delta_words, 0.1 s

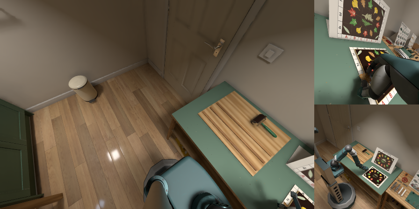R 644 742 -165, 1 99 16, 95 4 -30, 15, tips 17 24 106, 18 65 108, 6 43 71. Base. Head 58 60. Camera 788, 0 87 50, 100 0 0

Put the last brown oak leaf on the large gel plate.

R right 31 down 1 near 69 tipaway 2 cw 10 close 2t500501499i500498500m500500500 B500500500 E500500
